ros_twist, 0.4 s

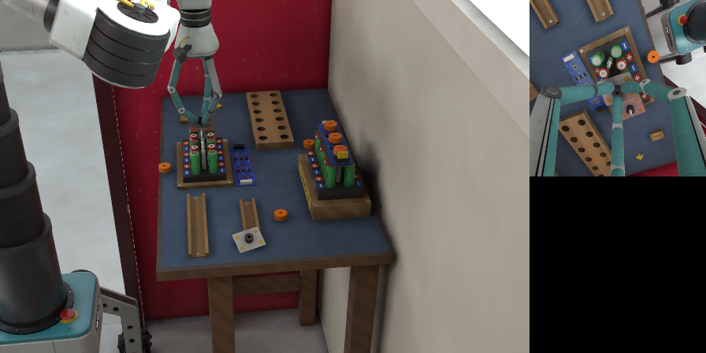R 433 -45 123, -1 0 -100, -59 81 1, 11, tips 0 -12 199, 10 6 199, -10 6 199. Camera 410 -1320 804, 10 83 -55, 99 -12 -1

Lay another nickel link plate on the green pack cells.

twist: {linear: {x: 0.000, y: 0.016, z: -0.012}, angular: {x: 0.01, y: 0.01, z: 0.07}}
gripper: {position: 0.000}
thumb: {thumb_x: 0.000, thumb_y: 0.000, thumb_z: 0.000}
index: {index_x: 0.000, index_y: 0.000, index_z: 0.000}
middle: {middle_x: 0.000, middle_y: 0.000, middle_z: 0.000}
